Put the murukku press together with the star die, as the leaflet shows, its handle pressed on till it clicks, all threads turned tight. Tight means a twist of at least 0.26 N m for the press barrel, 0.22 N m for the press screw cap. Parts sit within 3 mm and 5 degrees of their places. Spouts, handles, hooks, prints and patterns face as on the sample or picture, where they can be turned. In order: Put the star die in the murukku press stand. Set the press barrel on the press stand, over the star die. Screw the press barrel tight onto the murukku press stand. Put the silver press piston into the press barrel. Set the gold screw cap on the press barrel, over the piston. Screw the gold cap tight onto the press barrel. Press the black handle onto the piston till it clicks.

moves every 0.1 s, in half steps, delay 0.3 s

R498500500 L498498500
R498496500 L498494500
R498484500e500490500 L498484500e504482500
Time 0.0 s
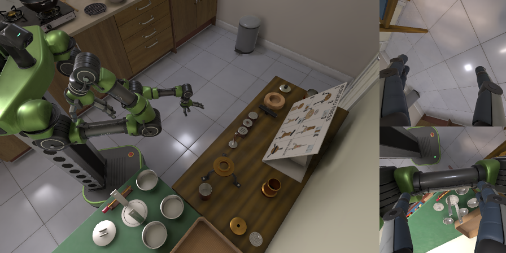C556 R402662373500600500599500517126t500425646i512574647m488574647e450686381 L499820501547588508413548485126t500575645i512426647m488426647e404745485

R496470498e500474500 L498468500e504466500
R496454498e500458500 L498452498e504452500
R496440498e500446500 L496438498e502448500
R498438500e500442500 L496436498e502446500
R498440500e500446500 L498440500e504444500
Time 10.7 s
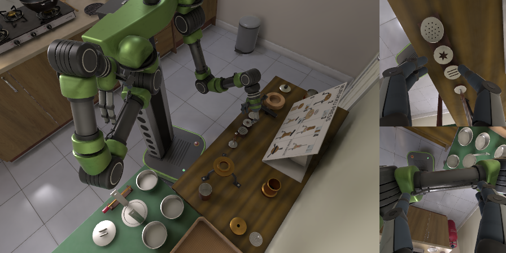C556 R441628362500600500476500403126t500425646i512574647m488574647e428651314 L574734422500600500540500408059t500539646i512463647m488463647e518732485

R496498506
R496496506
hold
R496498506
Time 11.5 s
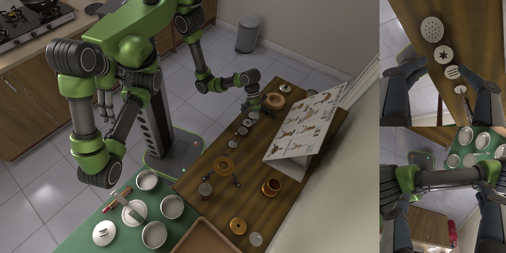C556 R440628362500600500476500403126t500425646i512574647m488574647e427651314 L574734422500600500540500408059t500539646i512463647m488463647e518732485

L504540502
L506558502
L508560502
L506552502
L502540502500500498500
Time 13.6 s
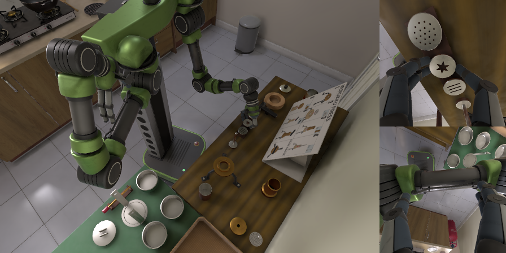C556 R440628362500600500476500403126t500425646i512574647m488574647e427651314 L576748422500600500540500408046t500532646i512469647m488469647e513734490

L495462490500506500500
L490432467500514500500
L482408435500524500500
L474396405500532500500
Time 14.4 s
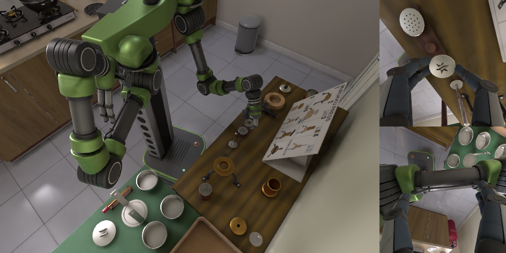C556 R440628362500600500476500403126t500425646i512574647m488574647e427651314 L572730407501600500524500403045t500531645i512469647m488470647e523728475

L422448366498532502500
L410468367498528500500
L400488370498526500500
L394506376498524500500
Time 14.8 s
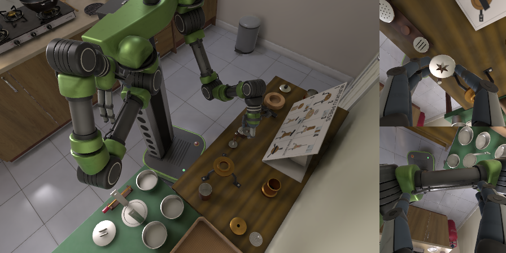C556 R440628362500600500476500403126t500425646i512574647m488574647e427651314 L562718384500600501504501400045t500531645i512469647m488470647e526718457

L393522382498522500500
L404534400498520500500
L423538422498516500500
L449530451498512500500
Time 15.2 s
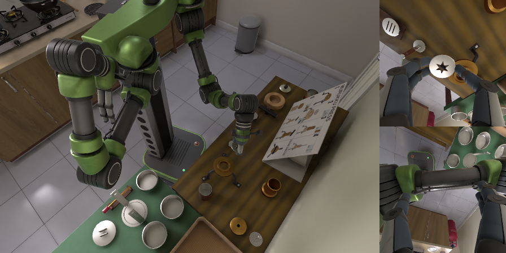C556 R440628362500600500476500403126t500425646i512574647m488574647e427651314 L544718362500600501489501401045t500531645i512469647m488470647e520711445

L473518478
hold
hold
L500500502498500500500
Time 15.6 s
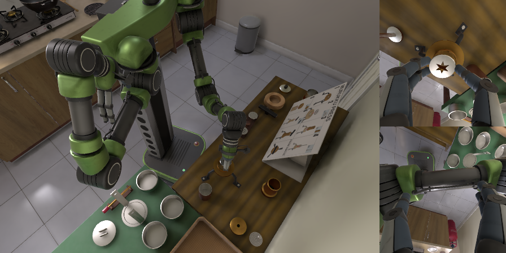C556 R440628362500600500476500403126t500425646i512574647m488574647e427651314 L534723350500600501481501402045t500531645i512469647m488470647e515708441

hold
hold
L500510504
L498522504t500493499i500507498m500507498
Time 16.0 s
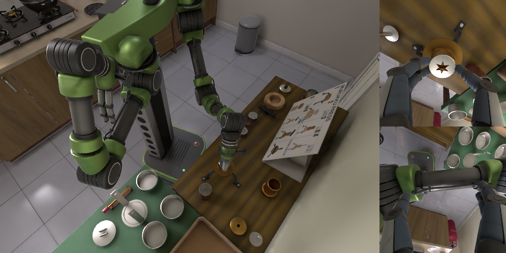C556 R440628362500600500476500403126t500425646i512574647m488574647e427651314 L534723350500600500481500402045t500531645i512469647m488470647e515708441

L498526504i500506498m500506498
L498522504t500494499
L498514504i500505499m500505499
Lt500495499i500504499m500504499
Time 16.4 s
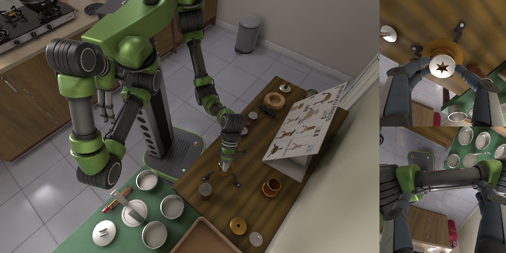C556 R440628362500600500476500403126t500425646i512574647m488574647e427651314 L533727350500600500481500402045t500532645i512470646m488470646e515709442

Lt500498500i500501500m500501500
Lt500501500i500499500m500499500
Lt500502500i500498500m500497501
Lt500503500i500497500m500496501
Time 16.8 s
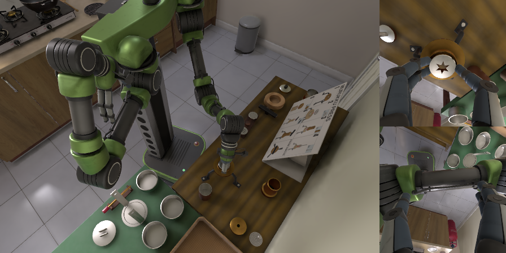C556 R440628362500600500476500403126t500425646i512574647m488574647e427651314 L533728350500600500481500402046t500533645i512469646m488470646e515710442

Li500497500
Lt500501500m500496501
Lm500495501
Lm500494501
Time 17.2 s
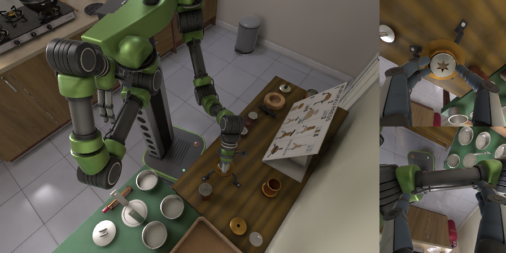C556 R440628362500600500476500403126t500425646i512574647m488574647e427651314 L533728350500600500481500402051t500535645i512467646m488469646e515710442

hold
Lm500493502
L504486502498498500500m500497501
L508460498498496500500m500501500
L533444486496490498500t500508500i500492500m500494499
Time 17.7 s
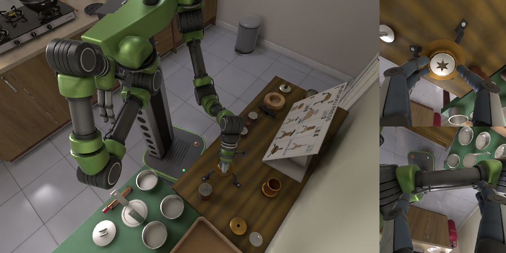C556 R440628362500600500476500403126t500425646i512574647m488574647e427651314 L533728350500600500481500402054t500536645i512466646m488464647e515710443

L574444470492480498500
L610458455488472499500
L631470448486468499500m500498500
L639484446484468499500
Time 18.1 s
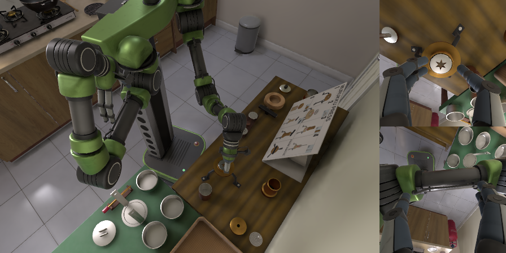C556 R440628362500600500476500403126t500425646i512574647m488574647e427651314 L539721348501600498486498401064t500541645i512461646m488460647e517706439

L641492444484468497500
L639502446484468497500
L633512446484468497500
L618520455484470499500
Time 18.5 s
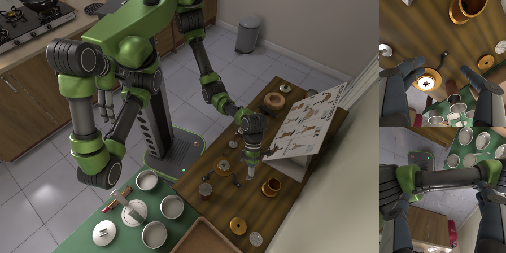C556 R440628362500600500476500403126t500425646i512574647m488574647e427651314 L562718338502600490505490401069t500543645i512458646m488458646e527696435

L592524466486476499500
L561520478488482499500
L531512490
hold
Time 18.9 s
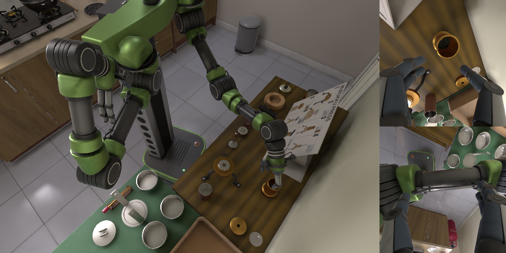C556 R440628362500600500476500403126t500425646i512574647m488574647e427651314 L583721329504598483522482404069t500543645i512458646m488458646e536684431

hold
hold
hold
L498520502
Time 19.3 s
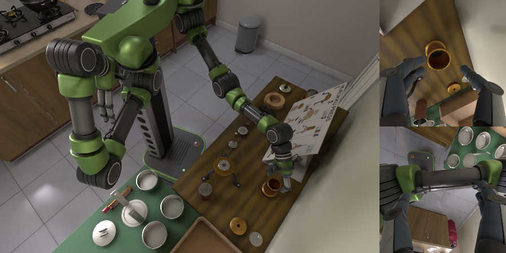C556 R440628362500600500476500403126t500425646i512574647m488574647e426651314 L587722327506598480526479406069t500543645i512458646m488458646e538682431

L498540502
L496556504
L496556504
L498548504
L498536504t500496500i500504500m500504500
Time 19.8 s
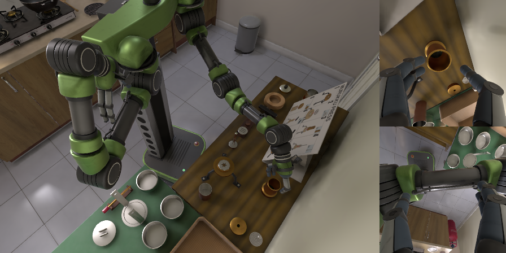C556 R440628362500600500476500403126t500425646i512574647m488574647e427651314 L587727327506598480526479406069t500543645i512458646m488458646e537683431

L498522504t500495500i500505500m500505500
Lt500495500i500505500m500505500
Lt500495500i500505500m500505500
Lt500495500i500505500m500505500
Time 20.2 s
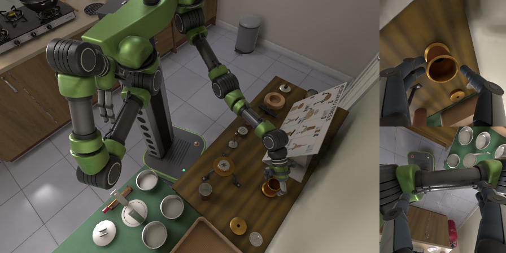C556 R440628362500600500476500403126t500425646i512574647m488574647e427651314 L587735327506598480526479406064t500541645i512461646m488460646e537683431

Lt500495500i500505500m500505500
Lt500499500i500501500m500501500
Lt500492498i500506499m500506499
Lt500484496i500512498m500512498
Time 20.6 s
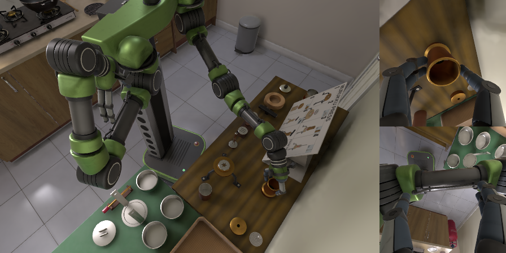C556 R440628362500600500476500403126t500425646i512574647m488574647e427651314 L587736327506598480526479406055t500536646i512464646m488464647e537683431

Lt500479495i500517497m500517497
Lt500480495
Lt500479495i500518497m500518497
hold
L498494506
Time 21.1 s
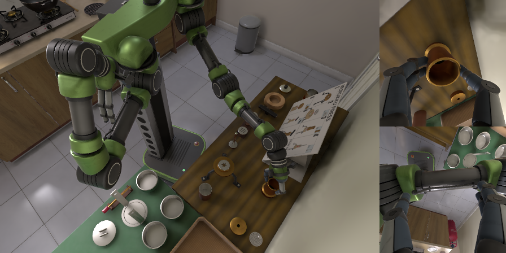C556 R440628362500600500476500403126t500425646i512574647m488574647e427651314 L587736327506598480526479406052t500534645i512466646m488465646e537683431

hold
hold
hold
R498498504
R498494504 L498490504
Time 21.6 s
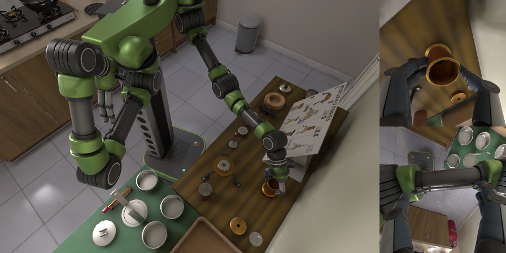C556 R440628362500600500476500403126t500425646i512574647m488574647e427651314 L587736327506598480526479406052t500534645i512466647m488465647e537684431

R498484504e506490500 L498482504e502480498
R498472504e506478500 L498470504e502466498
R498460504e506466500 L498454504e502450496
R496452506e504456500 L498444506e502442496
R496442506e504446500 L498432506e502438496
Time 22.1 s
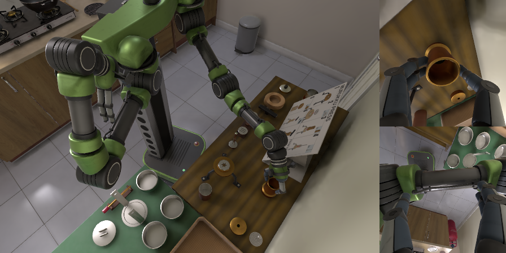C556 R440624362500600500476500403126t500425646i512574647m488574647e427648314 L587733327506598480526479406052t500534645i512465647m488465647e537682432

R498432504e506436498 L498424504e502436496
R498434504e506440498 L496428504e502438496
R498436504e506442498 L498432504e502438496
R498442504e506448498 L498438504e502438496
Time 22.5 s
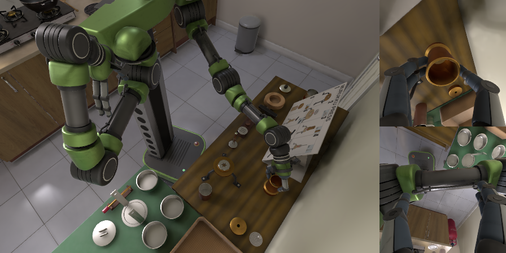C556 R440614362500600500476500403126t500425646i512574647m488574647e426639314 L587723328506598480526479406052t500534645i512465647m488465647e537673432

R498444504e506448498 L498438504e502438496
R498448504e506452500 L498442504e502438496
R498446504e506452500 L496442504e502438496
R498444504e506450500 L496440504e502438496
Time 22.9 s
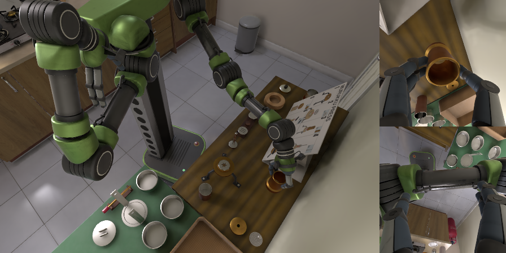C556 R440604362500600500476500403126t500425646i512574647m488574647e426629314 L587713327506598480526479406052t500534645i512465647m488465647e537664432

R498446506e506452500 L496442504e502438496
R496446506e506452500 L498440506e502438496
R496446506e504452500 L498442506e502436496
R496440504e506446500 L498436506e502434496
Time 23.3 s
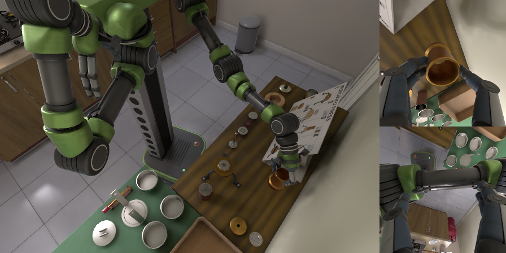C556 R440596362500600500476500403126t500425646i512574647m488574647e427619314 L587704327506598480526479406052t500534645i512465647m488465647e537655432

R498442504e506448498 L498438504e502434496
R498442504e506446498 L498436504e502436496
R498446504e506452498 L498440504e502438496
R498446504e506452498 L498442504e502440496
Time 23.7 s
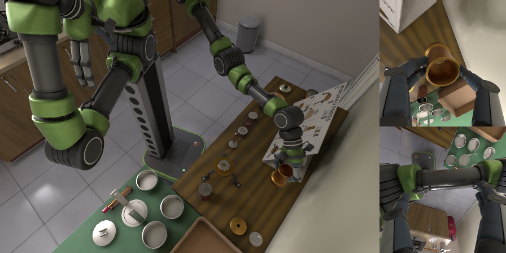C556 R440587362500600500476500403126t500425646i512574647m488574647e426610314 L587695327506598480526479406052t500534645i512465647m488465647e537645432

R498448504e506454500 L496444506e502442496
R498448506e506452500 L496444506e502438496
R498448506e506452500 L496442506e502436496
R496452506e506458500 L498446506e502434496
